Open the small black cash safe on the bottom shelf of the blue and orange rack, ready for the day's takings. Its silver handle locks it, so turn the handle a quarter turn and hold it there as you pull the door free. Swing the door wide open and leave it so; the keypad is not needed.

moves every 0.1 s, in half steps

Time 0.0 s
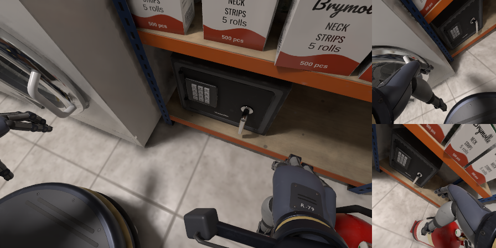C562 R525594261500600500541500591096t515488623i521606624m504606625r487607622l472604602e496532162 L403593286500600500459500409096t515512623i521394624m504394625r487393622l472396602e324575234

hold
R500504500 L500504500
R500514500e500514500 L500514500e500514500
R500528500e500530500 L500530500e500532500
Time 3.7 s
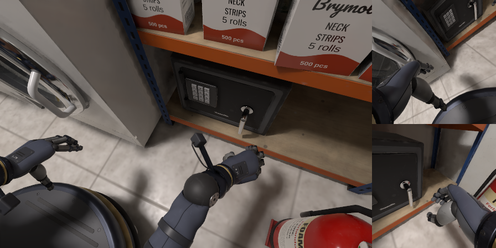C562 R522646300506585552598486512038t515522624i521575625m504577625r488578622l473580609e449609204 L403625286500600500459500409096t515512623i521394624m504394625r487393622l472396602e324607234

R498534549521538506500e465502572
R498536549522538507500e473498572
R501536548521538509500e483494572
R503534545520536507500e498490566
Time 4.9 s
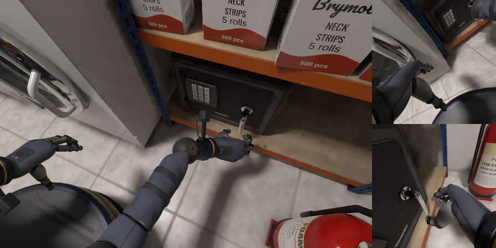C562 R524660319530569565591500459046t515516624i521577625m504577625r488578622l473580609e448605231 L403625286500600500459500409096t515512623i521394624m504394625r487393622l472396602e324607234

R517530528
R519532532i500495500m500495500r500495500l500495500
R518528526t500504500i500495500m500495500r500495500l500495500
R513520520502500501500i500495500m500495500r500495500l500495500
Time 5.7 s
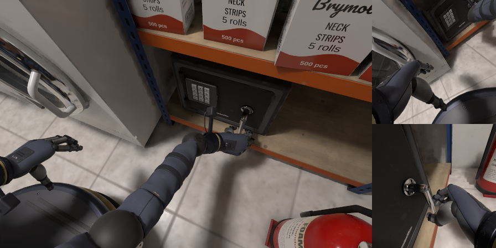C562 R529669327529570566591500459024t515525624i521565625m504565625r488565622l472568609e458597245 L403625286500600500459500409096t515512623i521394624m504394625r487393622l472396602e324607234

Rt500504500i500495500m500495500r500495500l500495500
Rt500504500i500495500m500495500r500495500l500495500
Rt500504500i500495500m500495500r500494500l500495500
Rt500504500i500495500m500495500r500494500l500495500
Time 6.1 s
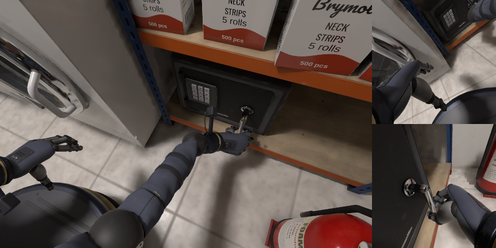C562 R529668327529570566591500459014t515529624i521559626m504559625r488559622l472561609e458597245 L403625286500600500459500409096t515512623i521394624m504394625r487393622l472396602e324607234

Rt500502500i500494500m500495500r500494500l500495500
Rt500504499i500498499m500499499l500495500
Rt500510497i500496498m500498498
R498502503502500501500t501515496i499494497m500497498
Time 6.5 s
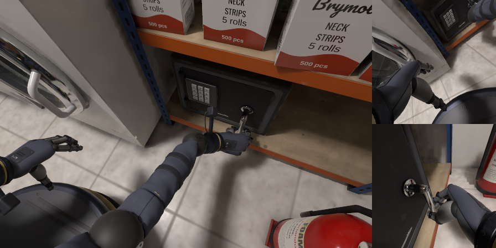C562 R529668327529570566591500459012t515531624i521557626m504558625r488553622l472555609e458597245 L403625286500600500459500409096t515512623i521394624m504394625r487393622l472396602e324607234

R492500504504500511500t501514496i499493497m500496498
R486498505510500523500t501514496i499491497m500494498r500498500l500498500
R481498508514500531500t501512496
R473498512515498534500t502510497i500489496m501490496
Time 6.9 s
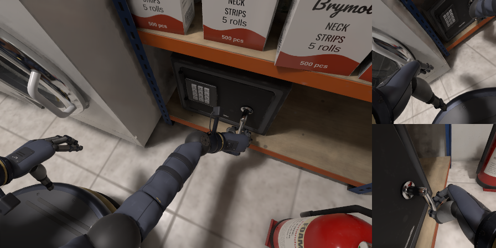C562 R528668327522569569590512458011t515534624i521559626m503562626r488552622l472554609e456599243 L403625286500600500459500409096t515512623i521394624m504394625r487393622l472396602e324607234

R468496516516498535500m501490496
R463496519518498536500t502507498i499486495
R464492521518498536500
R464490521518496536500
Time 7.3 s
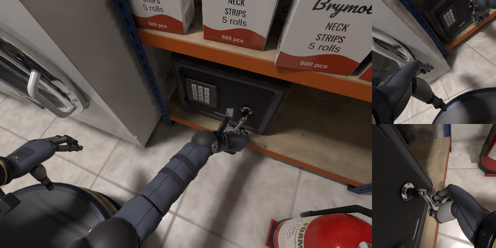C562 R523667329504564577582541461012t515537623i522562627m504566627r488551622l472553609e455600241 L403625286500600500459500409096t515512623i521394624m504394625r487393622l472396602e324607234

R467486520519496537500
R468484519519498537500
R471480518518498536500t502505498
R472478517518498536500m501486495
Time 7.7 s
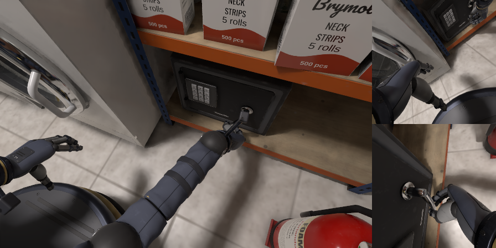C562 R519665331489553584569565468012t515537623i522563627m504566627r488551622l472553609e457600239 L403625286500600500459500409096t515512623i521394624m504394625r487393622l472396602e324607233

R475476516519498537500e515498494
R478474516519498537500t502505499e515496497
R478472516518498536500e513494502
R481468515519498535500t502505499i498484495
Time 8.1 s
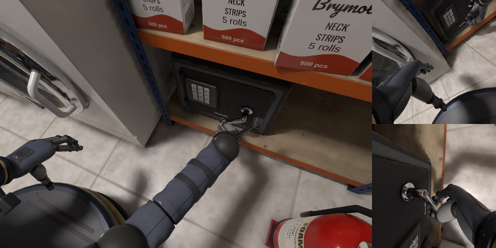C562 R515661332476539589549584476012t515537623i522562627m504566627r488551622l472553609e460600238 L403625286500600500459500409096t515512623i521394624m504394625r487393622l472396602e325607233

R482466517521500536500
R485464516521500536500i498485495
R489462514521498536500i499485495
R490462513519498535500
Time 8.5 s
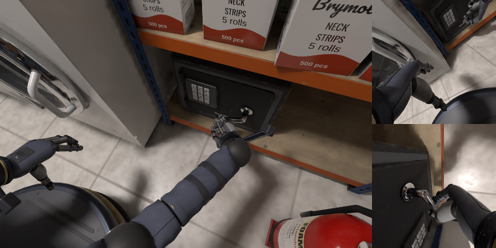C562 R512657333469521593526596487012t515537623i521563627m504566627r488551622l472553609e463598239 L403625286500600500459500409096t515512623i521394624m504394625r487393622l472396602e325607233

R493460512519500535500
R496460512521500536500t502504499
R498454509521500536500
R501454508519500535500i499484495
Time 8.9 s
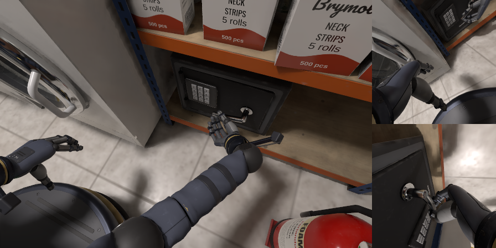C562 R511651334466502594500600498012t515537623i522563627m504566627r488551622l472553609e468595242 L403625286500600500459500409096t515512623i521394624m504394625r487393622l472396602e325607233

R504458508517500531500i499485495
R505464504515502524500t501508497i499486496m500487496
R496472495512506514500
R487482485508510503500
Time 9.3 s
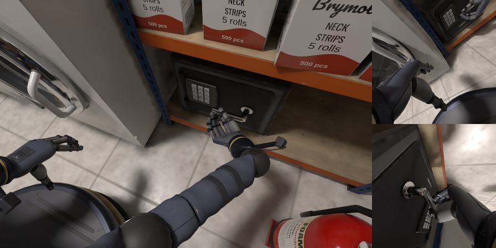C562 R511647334469488594483598507012t516540622i522566628m504568628r488551622l472553609e470594242 L403625286500600500459500409096t515512623i521394624m504394625r487393622l472396602e325607233

R471486475504514498500
R462488471504518495500
R456490469502520494500
R455490470499520492500e415534450
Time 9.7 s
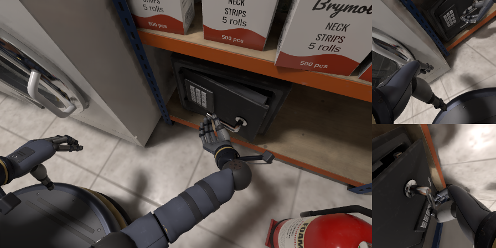C562 R504646328480488597488599509011t516541622i523566628m503567628r488551622l472553609e453603234 L403625286500600500459500409096t515512623i521394624m504394625r487393622l472396602e325607234

R452494474496518492500m501486495e428526445
R453498479496516492500e439520448
R455500483495514494500e450516454
R461500488495512494500t500506498m501489496e462510461
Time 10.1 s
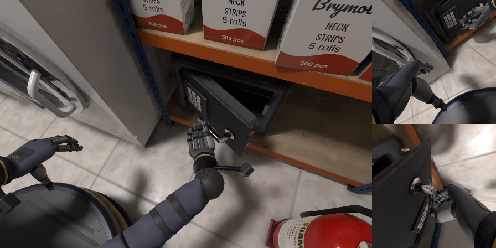C562 R497647323491493599494600507010t516540622i523565628m503564628r488551622l472553609e439608223 L403625286500600500459500409096t515512623i521394624m504394625r487393622l472396602e324607233

R475500493m501491497e478506476
R490500497498502499500t501508497i498485495e494502491
hold
hold
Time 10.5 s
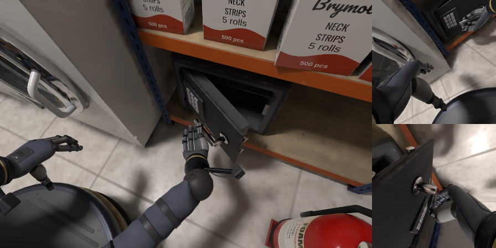C562 R493647322495495600497600505009t516539622i522564627m503563628r488551622l472553609e437608220 L403625286500600500459500409096t515512623i521394624m504394625r487393622l472396602e324607233

R500492500
hold
hold
hold
R499496502t501507498i498487496m501493497
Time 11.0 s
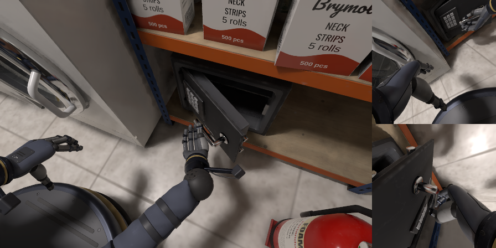C562 R493647322495496600497600504009t516539622i522564627m503563628r488551622l472553609e437608220 L403625286500600500459500409096t515512623i521394624m504394625r487393622l472396602e324607233

R498506499501498498500t500503499i499495499m500497499e510502490
R498506496501498496500t500499500i500501500m500501500e516502482
R496504492498496493500t500499500i500502500m500503500r500502500l500502500e515502477
R491504483494492488500t500498500i500504500m500504500r500504500l500504500e516504462
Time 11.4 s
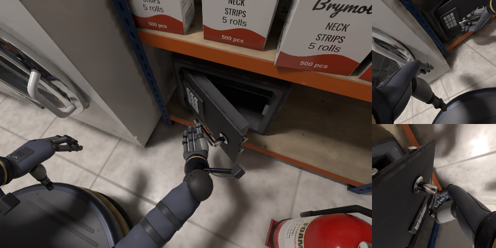C562 R492647321492496600501600504013t515537622i522566628m503565627r488552622l472554609e439609217 L403625286500600500459500409096t515512623i521394624m504394625r487393622l472396602e324606233

R484502468492486481500t500497500i500504500m500505500r500505500l500505500e520504445
R481492458491482473500t500488501i500509498m500509499r500517500l500516500e527500428
R481480455488478466500t500479502i499514498m501515498r500520500l500519501e537496418
R486470456488474463500t500472502i499519498m501519498r500524500l501526501e535494428
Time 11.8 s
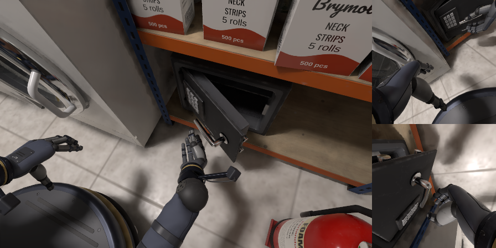C562 R488645312478508597523597497040t515522624i522578626m504577626r488570622l472572610e445609202 L403625286500600500459500409096t515512623i521394624m504394625r487393622l472396602e324607233

R490460460489474462500t500470501i499522499m500522499r500526500l499525498e527492445
R498450466487474460500t500471499i500522500m500524500r500523501l500522495
R505444471487474460500t500482499i500513500m500517500r500519499l501514494
R509440474489474462500r500513499
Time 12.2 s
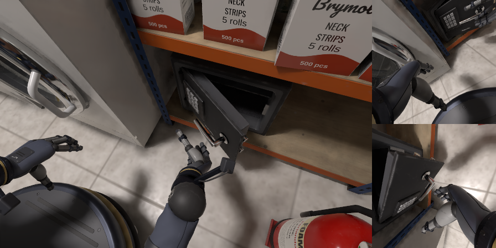C562 R488635305465525590551586496096t515490624i521602625m504603626r487598622l472596606e452607192 L403625286500600500459500409096t515512623i521394624m504394625r487393622l472396602e324607233

R514438478488474463500i500502499r500509499l500508496
R519436482486474462500
R521436486487474460500
R522440487487474460500
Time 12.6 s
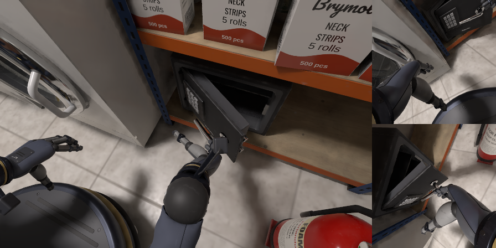C562 R491622300459545579575567501096t515490624i522603624m504604626r487605622l472603603e463603188 L403625286500600500459500409096t515512623i521394624m504394625r487393622l472396602e324607233

R527444491488474463500
R531446496488474463500e571466499
R534448498487474460500
R538452503487474460500
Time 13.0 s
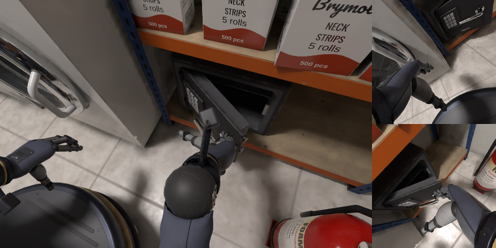C562 R498611299461564566590542512096t515490624i522604624m504604626r487605622l472603603e478596188 L403625286500600500459500409096t515512623i521394624m504394625r487393622l472396602e324607233

R542458507486474462500
R549464515486474462500
R553470523489474462500
R557490531489476462500
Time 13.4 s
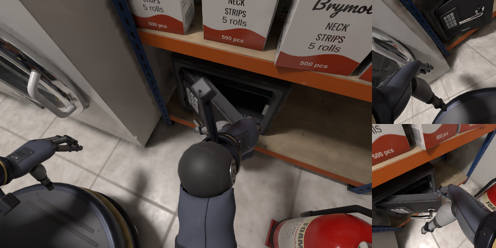C562 R510605302471580552595517527096t515490624i522604624m504604626r487605622l472603603e491588192 L403625286500600500459500409096t515512623i521394624m504394625r487393622l472396602e324607233

R557516538488478463500
R545552540491482473500
R528580536495488481500
R511590528498494489500
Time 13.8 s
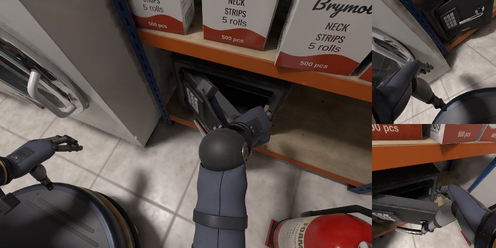C562 R519617310481588544592501538096t515490624i522604624m504604626r487605622l472603603e493586199 L403625286500600500459500409096t515512623i521394624m504394625r487393622l472396602e324607233

R498580519501498496500e480520513
R486552499502496501500e486510492
R473522479503494502500e490504470
R458510466508492503500e490498450
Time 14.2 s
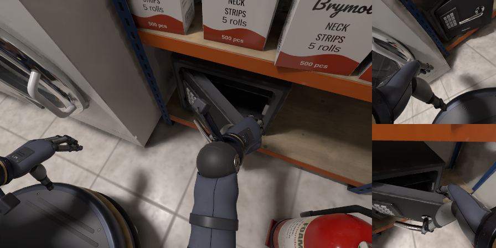C562 R515627308479587544591501542096t515490624i522604624m504604626r487605622l472603603e490589198 L403625286500600500459500409096t515512623i521394624m504394625r487393622l472396602e324607233

R449510458508488506500e492494438
R436510449507484508500i499497502
R425510443508482509500
R415508443510482510500
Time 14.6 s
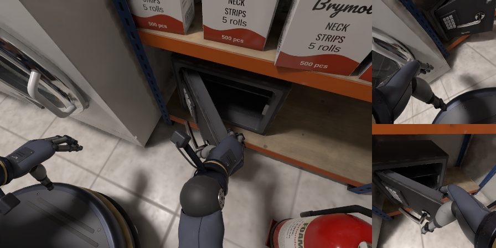C562 R500628297470583547585502552096t515490624i521606624m504604626r487605622l472603603e488587183 L403625286500600500459500409096t515512623i521394624m504394625r487393622l472396602e324607233

R410508447510480510500i499495502
R406504456513480510500
R404504465513480510500
R404504475510480510500
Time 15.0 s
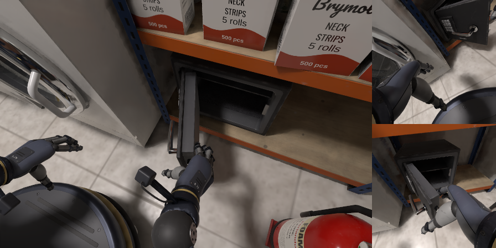C562 R480628288458576548577502564096t515490624i521604625m504604626r487605622l472603603e483584170 L403625286500600500459500409096t515512623i521394624m504394625r487393622l472396602e324607233

R407502487510480510500e487496480
R412502496510482510500e489502492
R422502503510484507500
R433502509508486506500
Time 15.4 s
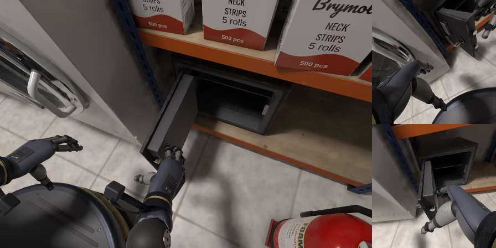C562 R462629288447570548568501574096t515490624i520603625m504604626r487605622l472603603e479585167 L403625286500600500459500409096t515512623i521394624m504394625r487393622l472396602e324606233

R443502512506486505500
R453502512506488505500i501499500
R462502511505492504500
R478500509
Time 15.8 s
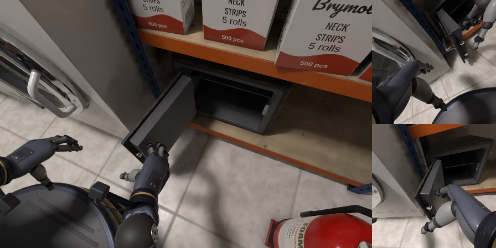C562 R452629290442567546562500578096t515490624i521599626m504604626r487605622l472603603e477588169 L403625286500600500459500409096t515512623i521394624m504394625r487393622l472396602e324606233

R495500504502498501500i501503499
R500500500
hold
R504498498t500498499i500507498m500502500r500502500l500501499
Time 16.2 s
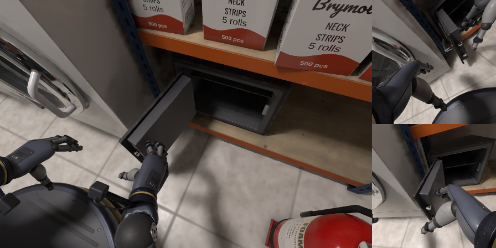C562 R452629291441566546562500579096t515490624i521600626m504604626r487605622l472603603e477588170 L403625286500600500459500409096t515512623i521394624m504394625r487393622l472396602e324606233

R528496489
R557494478
R573492470
R578492467
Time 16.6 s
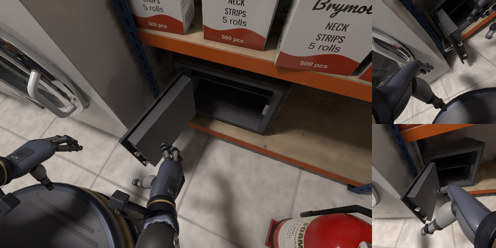C562 R464628285441566546562500579096t515488623i521606624m504606626r487607622l473601604e486580167 L403625286500600500459500409096t515512623i521394624m504394625r487393622l472396602e324606233

R575490467
R567490468
R558490474
R545492477
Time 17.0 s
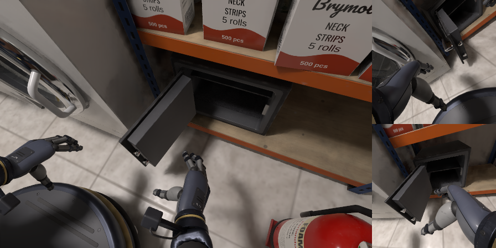C562 R478625279441566547562500579096t515488623i521606624m504606626r487607622l473601604e498563165 L403625286500600500459500409096t515512623i521394624m504394625r487393622l472396602e324606233

R528496486
hold
hold
hold
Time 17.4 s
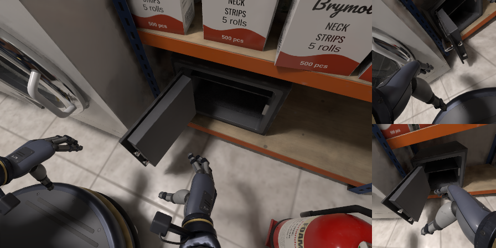C562 R480625278441566546562500578096t515488623i521606624m504606626r487607622l473601604e500559165 L403625286500600500459500409096t515512623i521394624m504394625r487393622l472396602e324606233

hold
hold
hold
hold
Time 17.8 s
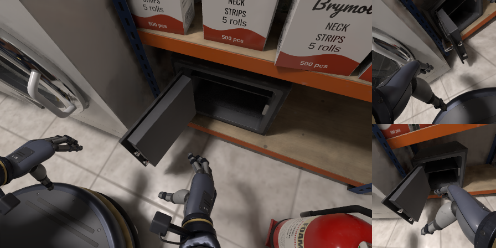C562 R480625278441566546562500579096t515488623i521606624m504606626r487607622l473601604e500559165 L403625286500600500459500409096t515512623i521394624m504394625r487393622l472396602e324606233

hold
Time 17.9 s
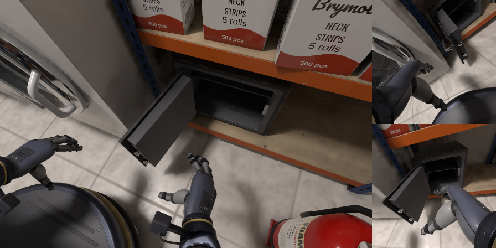C562 R480625278441566546562500579096t515488623i521606624m504606626r487607622l473601604e500559165 L403625286500600500459500409096t515512623i521394624m504394625r487393622l472396602e324606233

hold
hold
hold
hold
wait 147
done
